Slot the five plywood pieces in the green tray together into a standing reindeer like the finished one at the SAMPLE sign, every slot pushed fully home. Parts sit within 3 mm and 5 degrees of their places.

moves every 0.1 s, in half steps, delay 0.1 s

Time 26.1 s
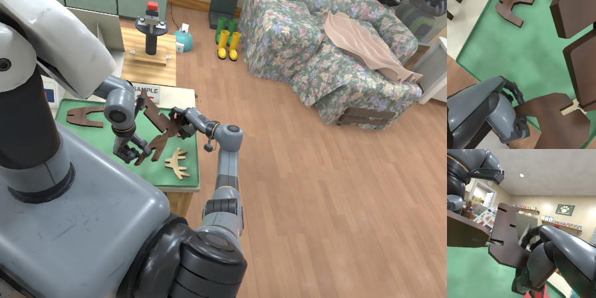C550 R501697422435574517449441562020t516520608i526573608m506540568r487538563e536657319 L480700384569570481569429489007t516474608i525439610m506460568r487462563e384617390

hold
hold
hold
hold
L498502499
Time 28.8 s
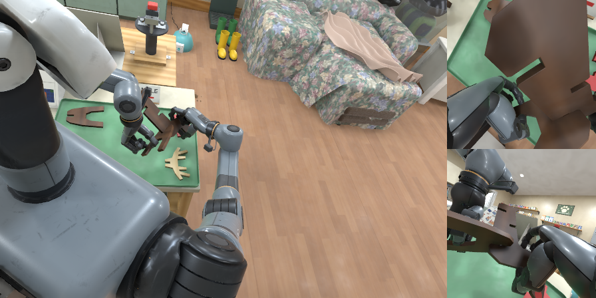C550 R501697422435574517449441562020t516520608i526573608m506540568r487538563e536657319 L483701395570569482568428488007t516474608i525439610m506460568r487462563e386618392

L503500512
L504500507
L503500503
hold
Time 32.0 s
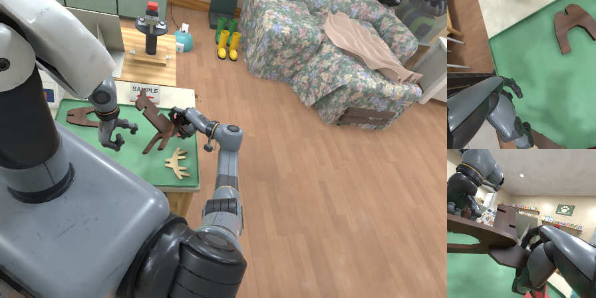C550 R501697422435574517449441562020t515520608i526573608m506540568r487538563e536657319 L462695396564573525556434550033t517488612i527419613m506457574r487460567e371606382

L469496507492448500500
L473496508492450500500
L476496511492448500500
L482496516491448498500e494484493
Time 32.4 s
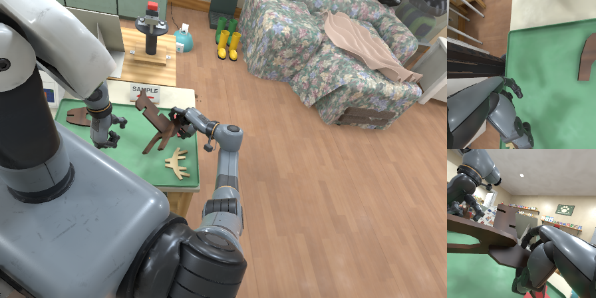C550 R501697422435574517448441562020t515520608i526573608m506540568r487538563e536657319 L456694398549576543532438572033t517488612i527419613m506457574r487460567e368602379

L484498517493450498500e495484495
R501498498 L487500520493450498500
R502492493 L491500521493448496500
R502486487 L496500524492448494500
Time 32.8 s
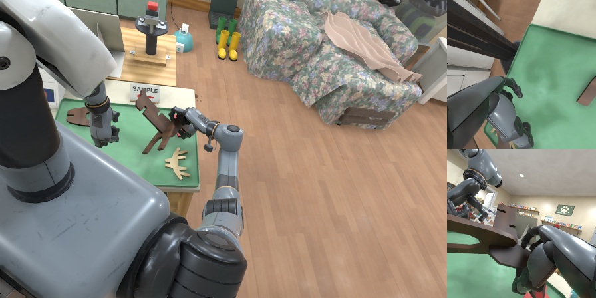C550 R502696422435574517449441562020t515520608i526573608m506540568r487538563e537657318 L452694403531578555500442582033t517488612i527419613m506457574r487460567e368601379

R503476480 L499500525491450492500
R504468476 L503500526491450492500
R506464471 L508500529490450493500
R507466465 L511500532489450491500
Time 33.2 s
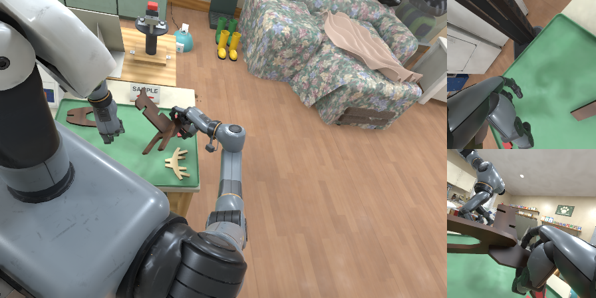C550 R503690417435574517448441562020t515520608i526573608m506540568r487538563e540661311 L452694409513581557466449579033t517488612i527419613m506457574r487460567e368602379

R508488456e526520453 L514502534488450489500
R507508452 L515504531491454490500
R506512469 L512502520494472493500
R501504489
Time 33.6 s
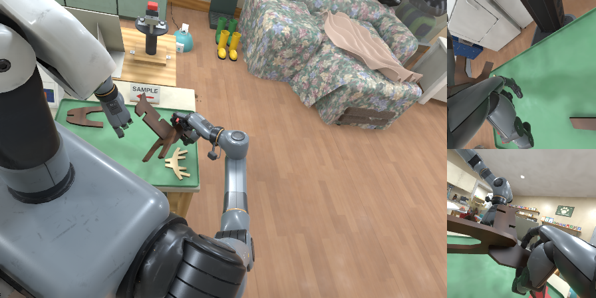C550 R504690408435574517448441562020t515520608i526573608m506540568r487538563e544665302 L455695416501585553440458568033t517488612i527419613m506457574r487460567e370605381

hold
hold
hold
R503514489 L510500514495480495500
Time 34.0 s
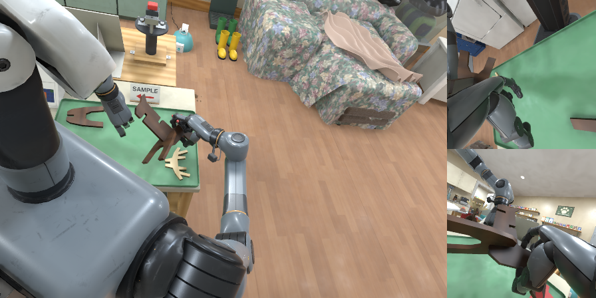C550 R504690408435574517448441562020t515520608i526573608m506540568r487538563e544665302 L455695416501585553439458568033t517488612i527419613m506457574r487460567e370605381

R506530477 L521502529488458489500
R506534476 L525504538486450487500e517512516
R505526480 L528504540486452487500e519512517
R502514487 L530504539485452485500e518524513
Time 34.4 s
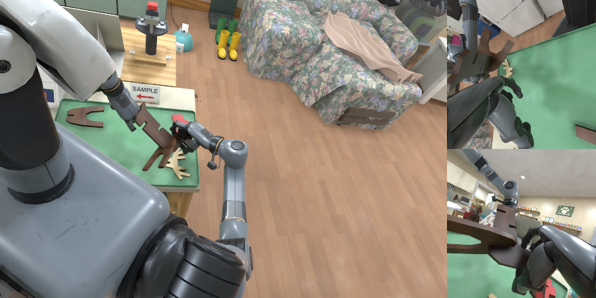C550 R505696404435574517448441562020t515520608i526573608m506540568r487538563e544667298 L459696423491590543417470547033t517488612i527419613m506457574r487460567e373608384

L529506537483452484500e515526510
L531506537483454484500
L534506538483454484500
L536506538483454484500
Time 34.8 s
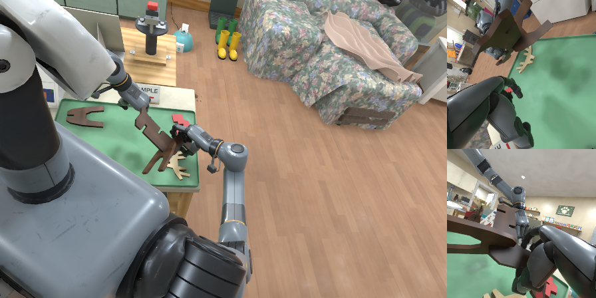C550 R505697403435574517448441562020t515520608i526573608m506540568r487538563e543667298 L466697431489596527403484517033t517488612i527419613m506457574r487460567e378614387

L538506537481454485500
L540508537481454485500
R500500500 L540508537481456483500
L544510539481458485500
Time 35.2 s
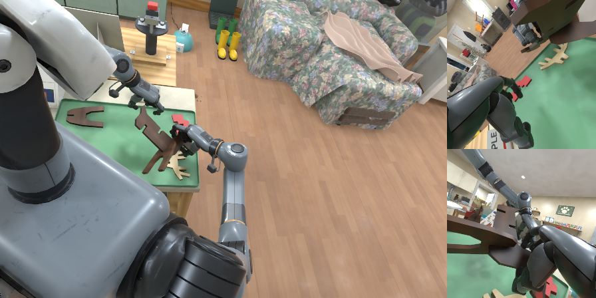C550 R505697403435574517448441562020t515520608i526573608m506540568r487538563e543667298 L475699438494599508401496484033t517488612i527419613m506457574r487460567e384620390

L554512543484460486500
L569518547491470490500
L583522551498480494500
L582522547503486497500
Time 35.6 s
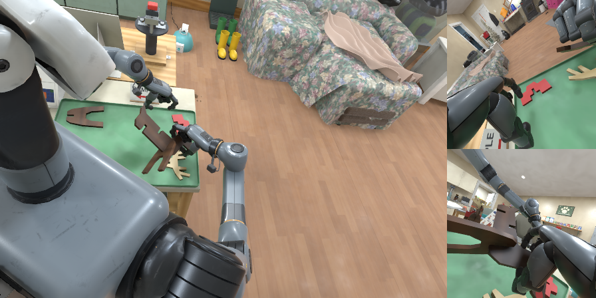C550 R505697403435574517448441562020t515520608i526573608m506540568r487538563e543667298 L490703448501600499408500462033t517488612i527419613m506457574r487460567e399627394

L571524538504490499500
L555522526502492501500
L538520516501494504500
L519512509
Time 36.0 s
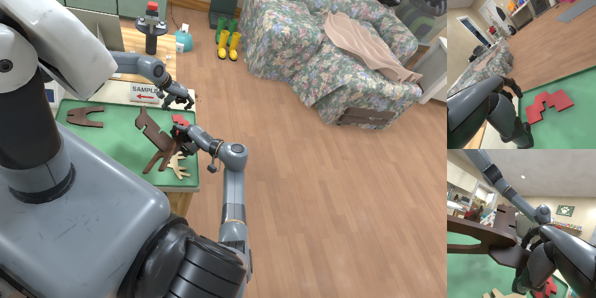C550 R505697403435574517448441562020t515520608i526573608m506540568r487538563e543667298 L503708455500600499410500456033t517488612i527419613m506457574r487460567e414631396

hold
L500500500502500499500
hold
hold
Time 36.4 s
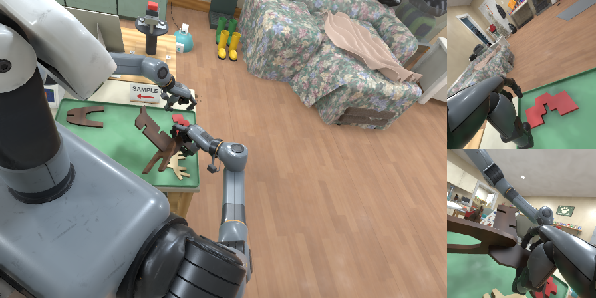C550 R505697403435574517448441562020t515520608i526573608m506540568r487538563e543667298 L503709455500600500411500455033t517488612i527419613m506457574r487460567e415631396

hold
L498518501
L496536501
L496546501500498500500
L496544501
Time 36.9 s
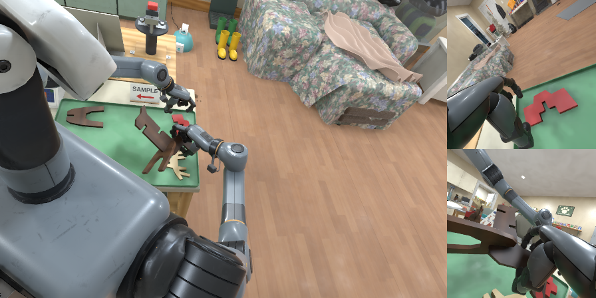C550 R505697403435574517448441562020t515520608i526573608m506540568r487538563e543667298 L503714455500600500411500455033t517488612i527419613m506457574r487460567e418635395

L498534501
L500526500
L500520500
L499514498
